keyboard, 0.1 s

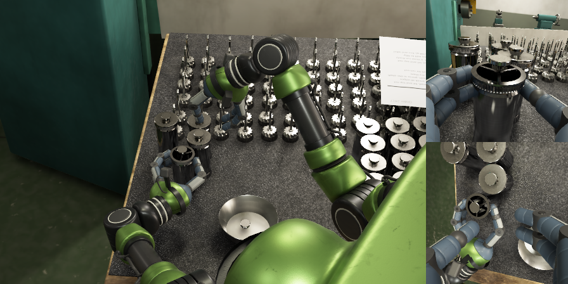R -13 934 1082, -24 95 19, 97 24 5, 40, tips 0 -29 145, 12 28 146, -12 28 146. L -86 1059 1084, 19 1 98, 98 0 -19, 45, tips 0 31 145, 12 -33 147, -12 -30 146. Camera 1157, -1 68 73, 100 1 0

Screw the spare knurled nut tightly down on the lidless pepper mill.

R> a1 x1 L> d9 r5 s5 k1 x15
